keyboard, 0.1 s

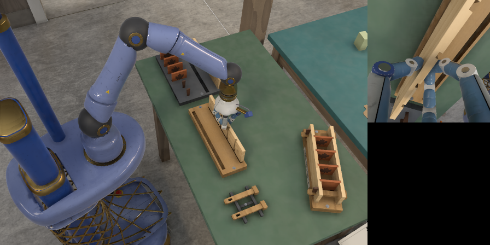R 141 1062 776, 0 100 -6, -93 -2 -36, 6, tips 0 -17 145, 7 5 143, -6 5 143. Base. Camera 1153, -1 81 59, 100 1 0

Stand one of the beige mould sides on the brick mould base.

> f1 z2
